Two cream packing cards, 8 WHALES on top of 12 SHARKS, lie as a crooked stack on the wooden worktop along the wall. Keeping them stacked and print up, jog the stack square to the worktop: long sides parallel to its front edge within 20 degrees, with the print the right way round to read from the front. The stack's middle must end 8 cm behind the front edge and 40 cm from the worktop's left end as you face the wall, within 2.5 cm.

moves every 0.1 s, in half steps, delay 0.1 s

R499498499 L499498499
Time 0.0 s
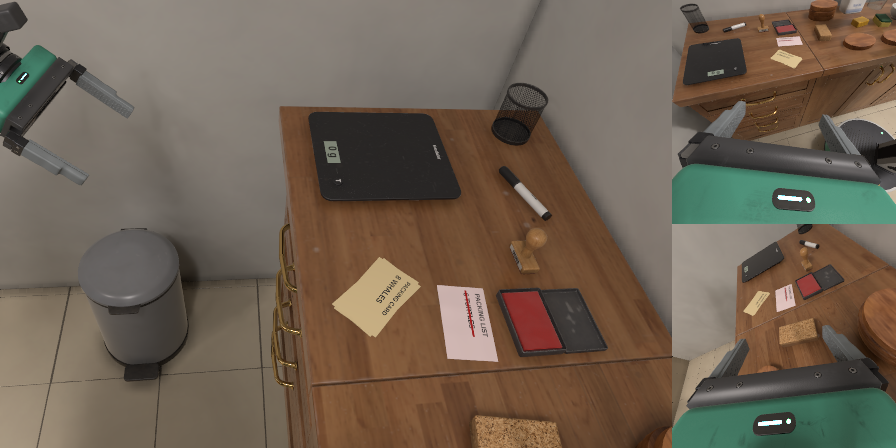C549 R583633284487552585597524500110e583629148 L443626383583555486475513404110e345642328

L506500497
L517500495501504501500
L536504492503508506500
L556510490502512509500
L576516488504514510500
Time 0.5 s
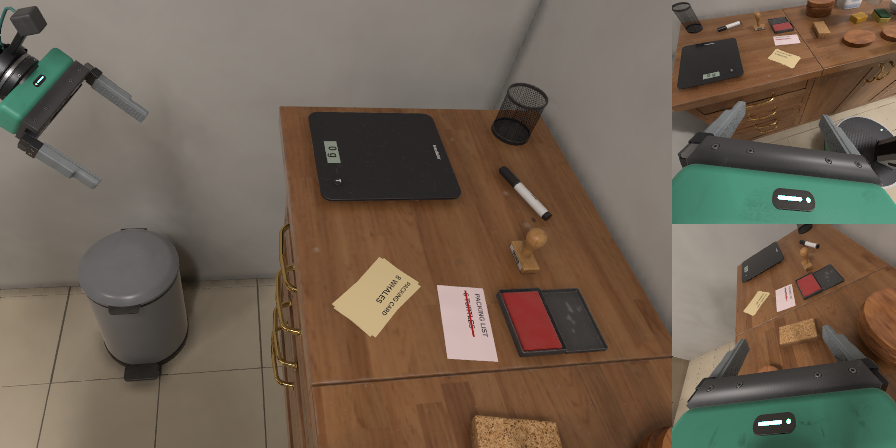C549 R583633284487552585597524500110e583629148 L448627382580557484471514405110e348641330

L590518486504516510484
L594520485505520512500
L596522486505520512500
L596522486504518513500
L594524485504518513500
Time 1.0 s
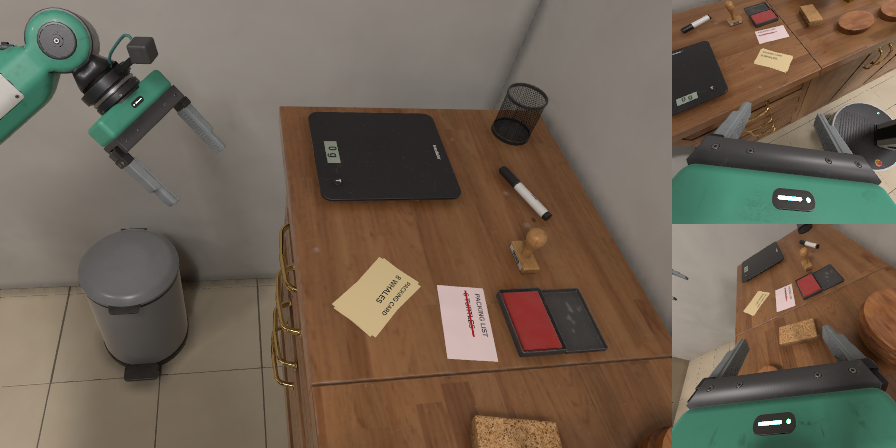C549 R583633284487552585597524500110e583629148 L474633379569567472453512412094e370641341

L593526486505518512500
L593528486505520512500
L591530487505520512500
L588532487505518512500
L590534486505518512500
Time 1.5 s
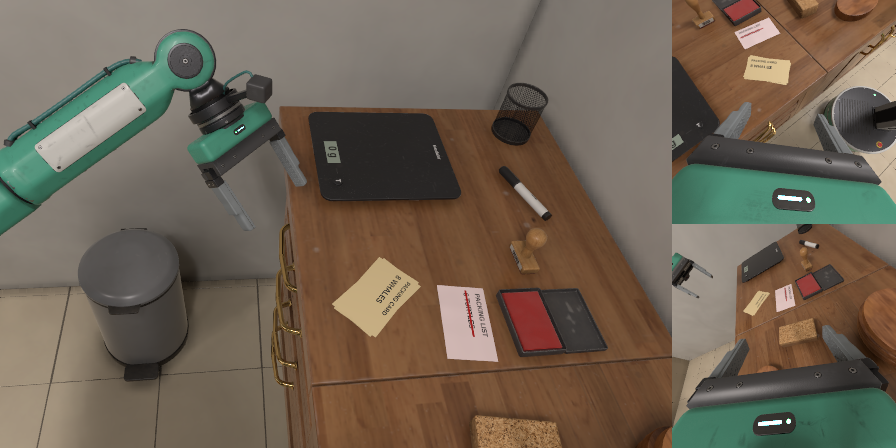C549 R584633284487552585597524500110e583629148 L500642376555575463436509423094e397639347

L588536487505518512500
L586540487505518512500
L586544487505518512500
L578544488505518512500
L567540490504516510500
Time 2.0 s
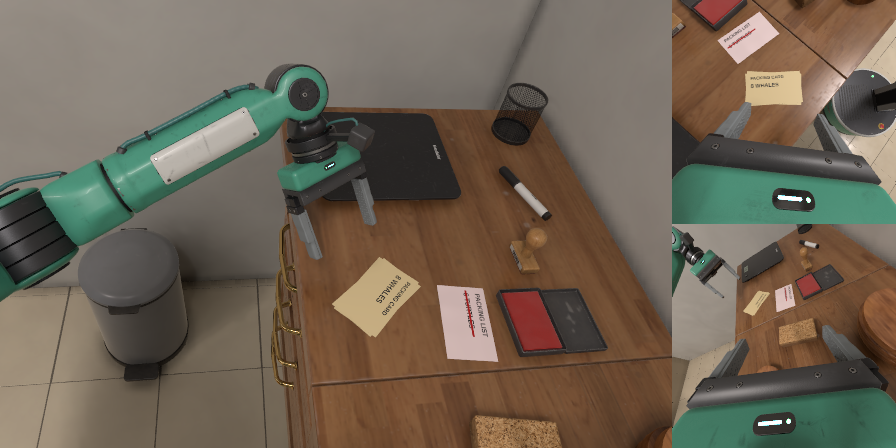C549 R584633283487552585597524500110e583629147 L525653373538583458423503436094e425632346

L550532492504512507500
L529522496504506504500
L511510498501502501500
hold
L497498500
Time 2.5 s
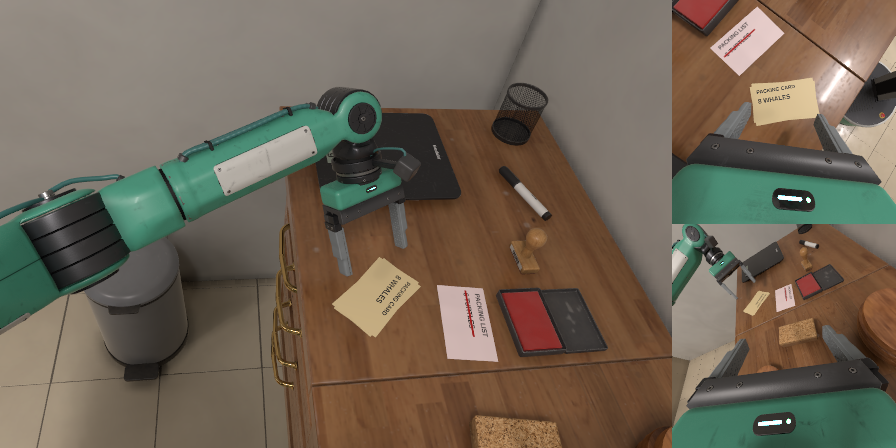C549 R584633283487552585597524500110e583629147 L535660372530585457418500443094e442626342

hold
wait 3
L494496500
hold
L496496498
hold
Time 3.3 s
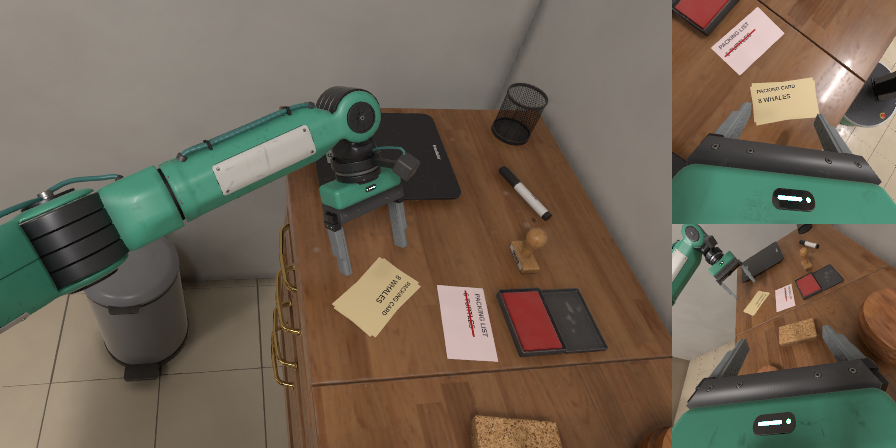C549 R584633283487552585597524500110e583629147 L534660372530585457418500443094e442626342

hold
L502508485
L510520472
L514532462
L514538462
L510538472
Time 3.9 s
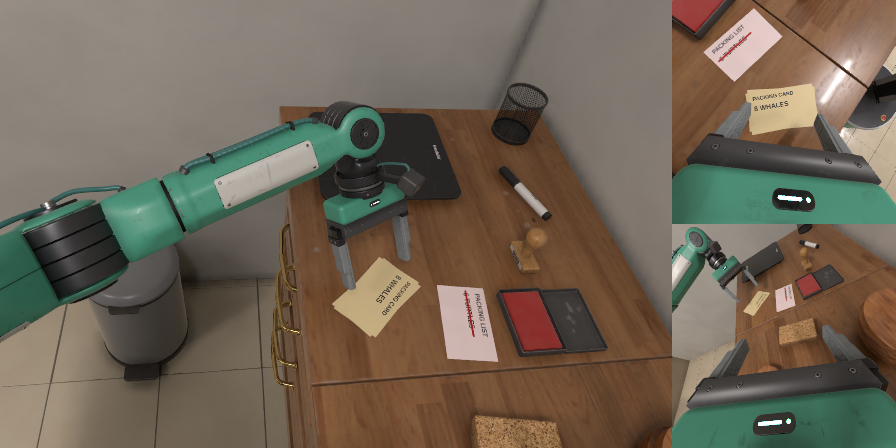C549 R584633283487552585597524500110e583629147 L537664367530585457418500443094e442630341

L505534485500498500500
L499526493
L497518497
L497510500
L497510500
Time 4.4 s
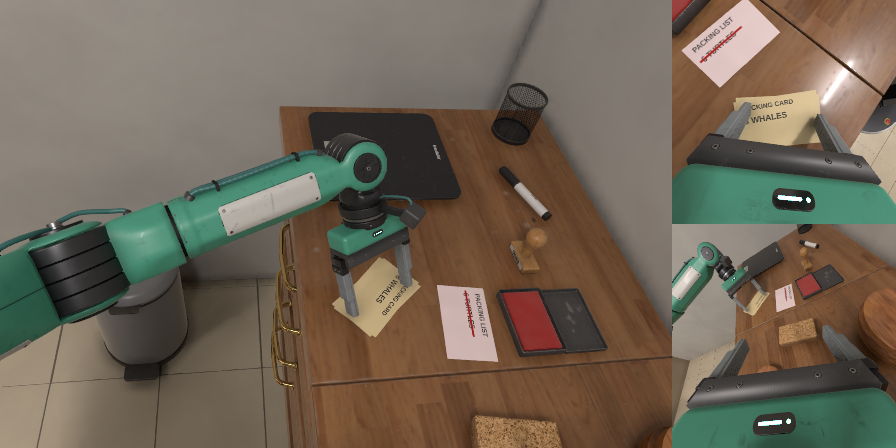C549 R584633283487552585597524500110e583629147 L539672362530585457418500442094e442634338

hold
hold
hold
L494510505501492501500
L491510511501482501500
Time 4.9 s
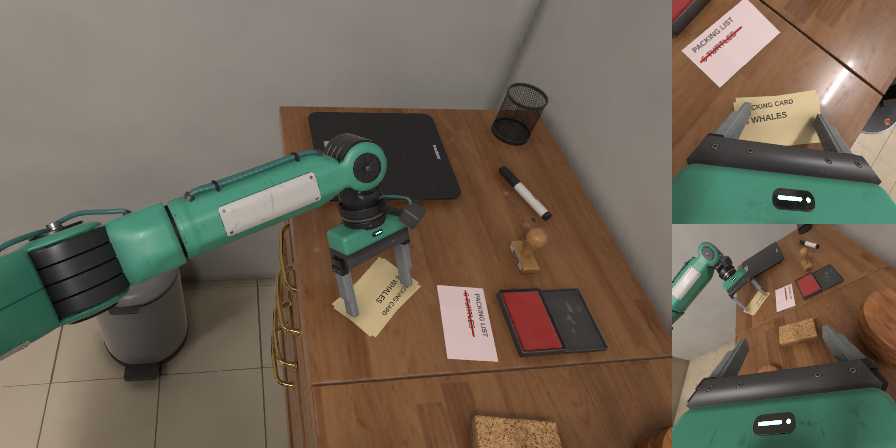C549 R583633283487551585597524500110e583629148 L539672363530585458419500442094e442634338

L484510518500470500500
L481510523500464500500
L479510525501462501500
R497498500 L480510526500460503500
L482510522500460503500e463518504
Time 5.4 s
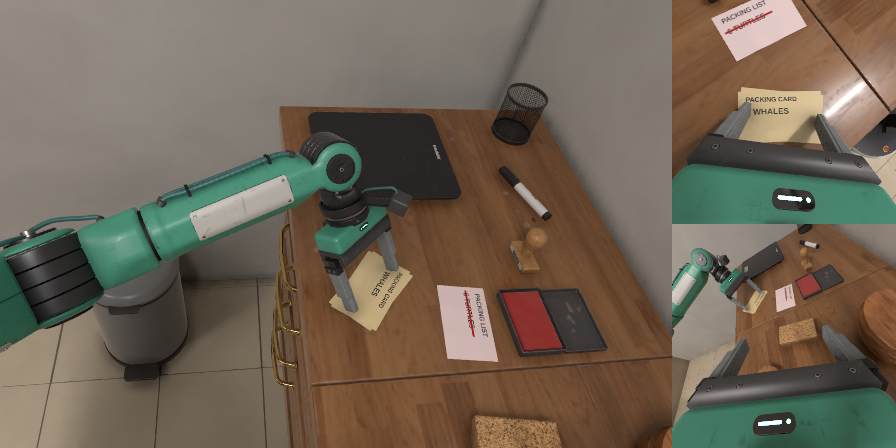C549 R583633283487552585597524500110e583630148 L536673367542585468439500421094e434640339

L481510523501462501500
L481508523500462503500
L481508523500462503500
L481508523499460501500
L481508523499460501500
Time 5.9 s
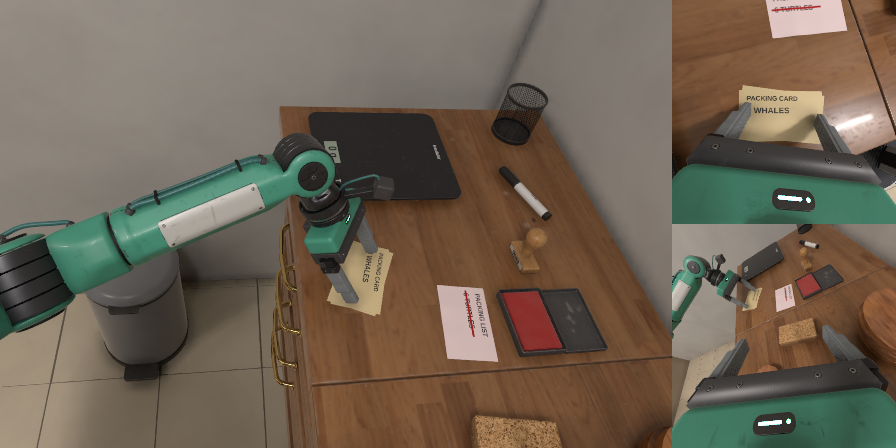C549 R584633283487551585597524500110e583629147 L532673373550585485471500404094e424645340

L479508525500462503500
L481508523499462501500
L484508518499468501500
L487508515500476503500e490502501
L490508509499486501500
